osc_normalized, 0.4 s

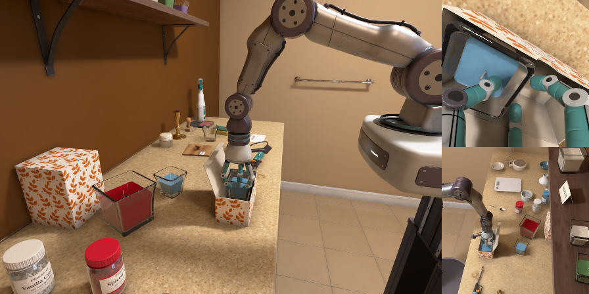R 437 -18 72, -3 0 -100, 0 100 0, 36, tips 0 -24 124, 22 12 123, -22 12 123. Camera 336 601 425, 23 -91 -36, -97 -25 1

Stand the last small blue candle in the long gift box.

[0.000, 0.018, 0.113, 0.000, 0.000, 0.000, 0.47, 0.000, 0.000, 0.000, -0.008, -0.001, -0.001, 0.010, -0.003, 0.004]
